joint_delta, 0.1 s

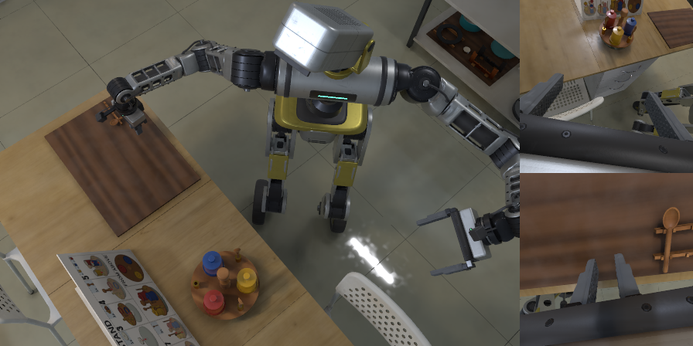R joints -44 27 69 100 -128 100 -8, 56 -595 74, 1 1 -100, -64 -77 -2, 24. L joints 59 60 -31 93 -66 89 -43, 467 248 380, 16 -75 -64, -97 -24 4, 110. Torso joints 432. Base. Camera 864 -127 1511, -43 -3 -90, -10 99 2

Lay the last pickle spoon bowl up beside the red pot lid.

R492550532366500504451500 B500500500
